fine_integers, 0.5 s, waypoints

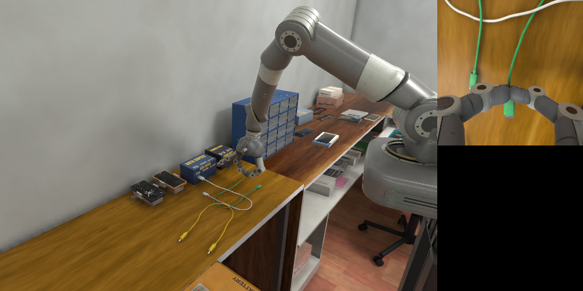R 590 -123 48, 9 7 -99, 99 -12 8, 0, tips 0 -11 159, 30 127 155, 0 7 162, -30 126 155. Base. Camera 199 854 661, 43 -80 -41, -88 -47 -1
59014,-12266,4796,23410,20815,1812,0,0,-1111,15917,3034,12680,15488,0,701,16161,-3034,12618,15545,0,0,0

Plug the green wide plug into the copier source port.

60934,-10053,4822,16375,26674,1300,0,0,-287,15398,3034,12672,15498,0,-700,15247,-3034,12575,15586,-14,0,2
